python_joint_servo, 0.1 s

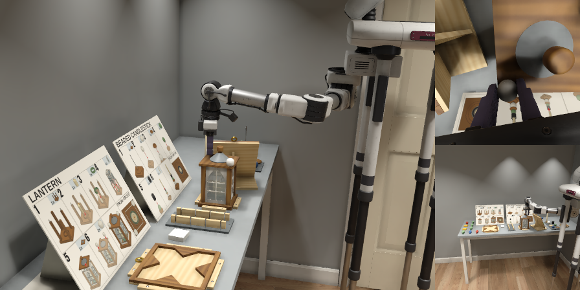R joints -78 90 83 80 91 97 166, 707 367 182, 0 0 -100, -21 98 0, 27. Torso joints 679. Base. Camera 332 1921 672, 21 -94 -28, -97 -23 3
arm.servo_j([-1.366, 1.566, 1.446, 1.403, 1.592, 1.690, 2.898])
arm.gripper.move(0.027)
torso.move(0.679)
base.move(0.000, 0.000, 0.000)

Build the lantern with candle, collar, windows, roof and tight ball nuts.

arm.servo_j([-1.366, 1.565, 1.447, 1.403, 1.592, 1.689, 2.894])
arm.gripper.move(0.042)
